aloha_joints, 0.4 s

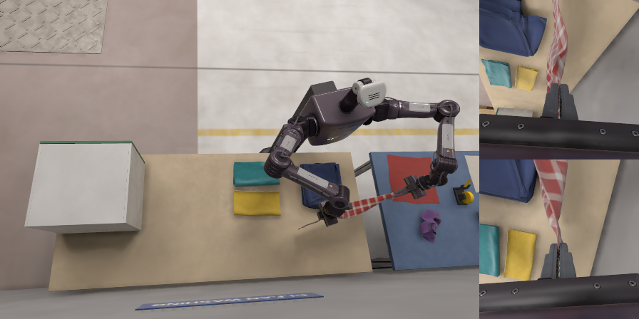R joints 128 46 -115 102 -79 26 54, 500 -204 1291, 7 12 -99, 100 1 8, 2. L joints 131 62 -124 103 -62 39 -132, 498 221 1290, 7 -52 -85, 100 0 8, 2. Torso joints 934. Base. Camera 544 -795 2686, -29 19 -94, 28 95 10
[2.292, 1.084, -2.162, 1.802, -1.078, 0.680, -2.304, 0.02, 2.233, 0.797, -2.005, 1.784, -1.384, 0.458, 0.950, 0.02, 0.934, 0.000, 0.000, 0.000]

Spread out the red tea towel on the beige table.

[2.292, 1.083, -2.162, 1.802, -1.078, 0.680, -2.304, 0.00, 2.233, 0.797, -2.005, 1.782, -1.384, 0.459, 0.949, 0.03, 0.934, 0.000, 0.000, 0.000]
